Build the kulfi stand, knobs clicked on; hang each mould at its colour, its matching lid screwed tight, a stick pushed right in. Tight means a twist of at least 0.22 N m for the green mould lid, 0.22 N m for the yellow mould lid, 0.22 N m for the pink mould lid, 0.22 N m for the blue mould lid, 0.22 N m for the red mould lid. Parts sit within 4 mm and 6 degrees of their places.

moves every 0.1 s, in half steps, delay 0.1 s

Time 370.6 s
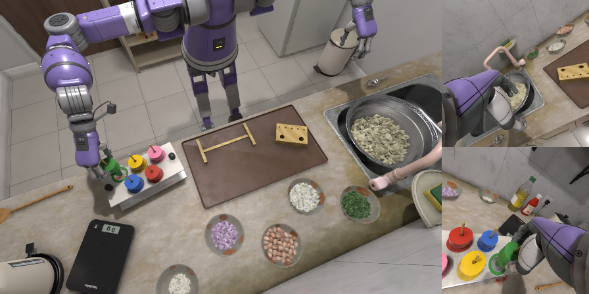C564 R408666317501600499498499400042t516517624i524574625m506574625r490543556e377620411 L615647420500600500459500591061t515491624i524415625m506415625r490460566e602605518

R498546499
R498540499
R500534500
R500526500
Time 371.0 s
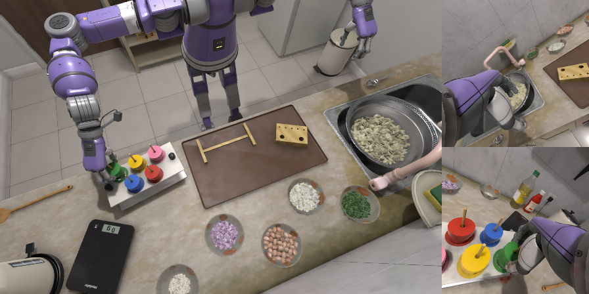C564 R408676317501600498498498400042t516517624i524574625m506574625r490543556e377620411 L615647420500600500459500591061t515491624i524415625m506415625r490460566e602605518

R500518500t502525494i498488498m500488497
R500510500t500509499i499496499m500496499
Rt500499500i500501500m500501500
Rt500499500i500501500m500501500
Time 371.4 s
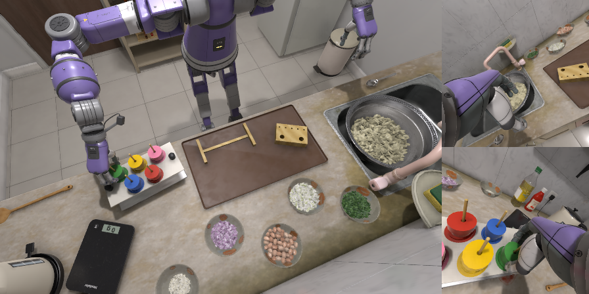C564 R408680317501600498497498400043t516516624i524574625m506574625r490543556e378621411 L615647420500600500459500591061t515491624i524415625m506415625r490460566e602605518

Rt500499500i500502500m500502500
Rt500499500i500502500m500502500
Rt500495500i500506500m500506500r500499501
Rt500493500i500508500m500508500r500499505
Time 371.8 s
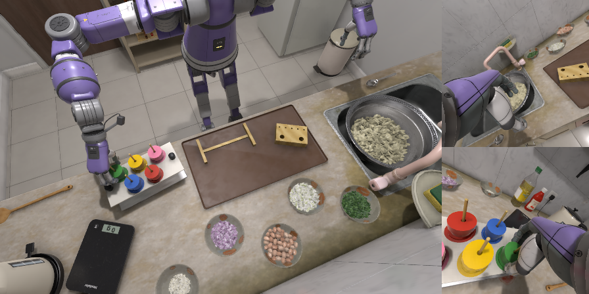C564 R408680317501600498497498400048t516514624i524577625m506577625r490543556e378621411 L615647420500600500459500591061t515491624i524415625m506415625r490460566e602605518

Rt500495500i500506500m500506500r500497507
Rt500499500r500498507
Rr500499505
hold
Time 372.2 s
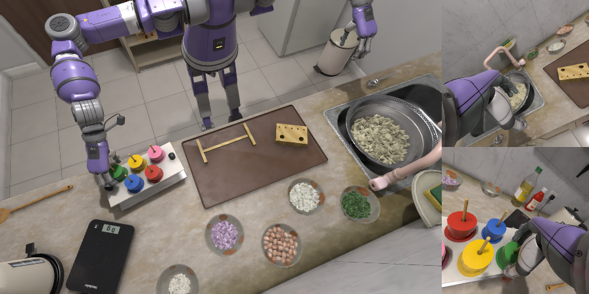C564 R408680317501600498498498400060t516509624i524584625m506584625r490540564e378621410 L615647420500600500459500591061t515491624i524415625m506415625r490460566e602605518

hold
R500492500r500500501
R500484500
R500470500
R500456500
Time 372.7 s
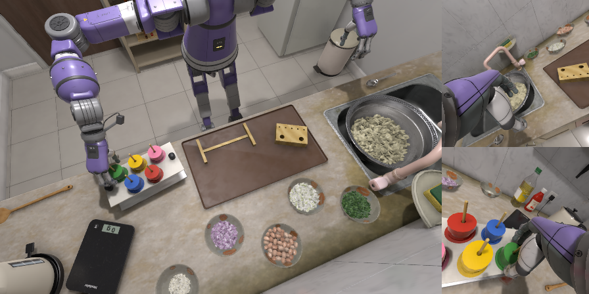C564 R408679317501600498498498400060t515509624i524584625m506584625r490540566e377620411 L615647420500600500459500591061t515491624i524415625m506415625r490460566e602605518

R500444500
R500438500
R500432500
R497432501
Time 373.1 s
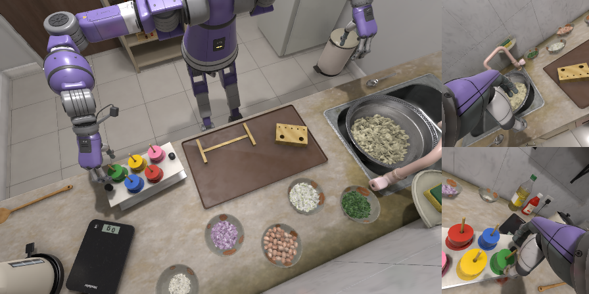C564 R408667317501600498498498400060t515509624i524584625m506584625r490540566e377619411 L615647420500600500459500591061t515491624i524415625m506415625r490460566e602605518

R488430505e498502499
R480432507e498502499
R472436512502498501500
R472444512503498502500
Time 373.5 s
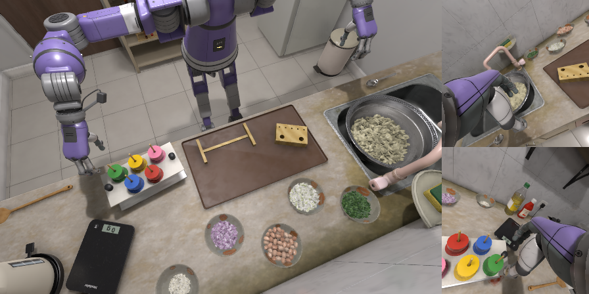C564 R405652318501600498498498400060t515509624i524584625m506584625r490540566e377619411 L615647420500600500459500591061t515491624i524415625m506415625r490460566e602605517

R475462511503498502500
R484476507
R491488504
hold
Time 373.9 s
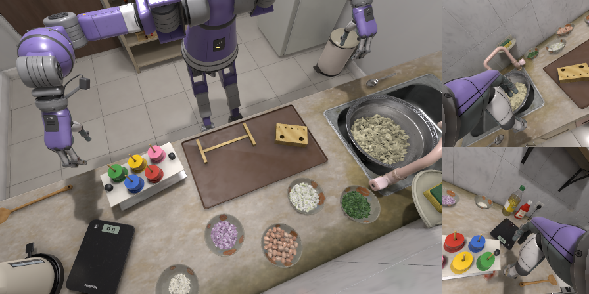C564 R400643320500600500499500400060t515509624i524584625m506584625r490540566e377619412 L615647420500600500459500591061t515491624i524415625m506415625r490460566e602605518

hold
hold
hold
hold
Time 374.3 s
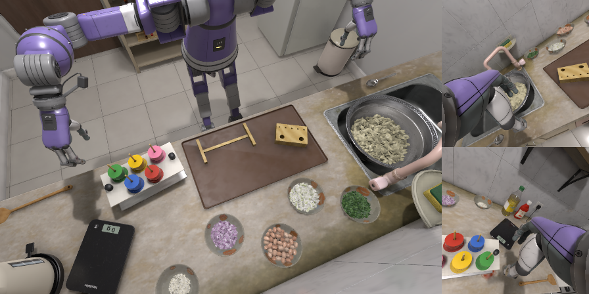C564 R400643320500600500499500400060t515509624i524584625m506584625r490540566e377619412 L615647420500600500459500591061t515491624i524415625m506415625r490460566e602605518

hold
hold
hold
hold
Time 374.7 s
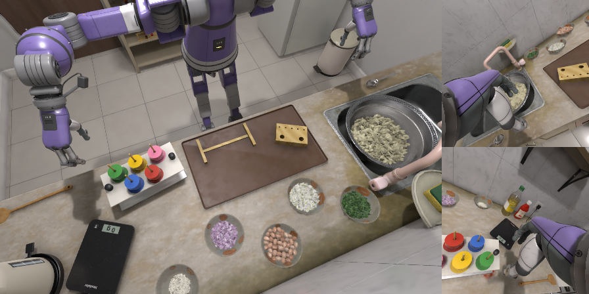C564 R400643320500600500499500400060t515509624i524584625m506584625r490540566e377619412 L615647420500600500459500591061t515491624i524415625m506415625r490460566e602605518

done
